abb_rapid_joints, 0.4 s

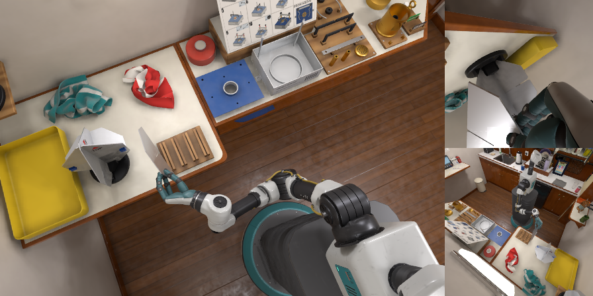R joints 4 23 116 -38 -63 -57, 454 -479 175, 21 -97 9, 90 16 -42, 0, tips 17 40 124, 21 52 126, 5 51 124, -12 48 122, -28 49 109. Torso joints 335. Base. Camera 342 -236 1133, -10 -26 -96, -94 35 0
MoveAbsJ [3.6,22.8,115.5,-38.4,-63.4,-57.3], vmax, fine, tool0;
g_MoveTo 0.0;
Set_thumb [16.7,40.4,124.0];
Set_index [21.3,52.4,126.3];
Set_middle [4.7,51.2,123.6];
Set_ring [-12.3,48.0,121.9];
Set_little [-27.6,48.9,109.3];
Set_torso [334.5];
Set_base [0.0,0.0,0.0];

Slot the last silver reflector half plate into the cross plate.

MoveAbsJ [6.9,13.5,110.2,-46.7,-54.1,-85.3], vmax, fine, tool0;
Set_thumb [16.8,69.4,110.0];
Set_index [19.2,33.5,117.9];
Set_middle [4.8,47.0,121.5];
Set_ring [-11.2,42.4,119.1];
Set_little [-27.7,48.9,109.3];
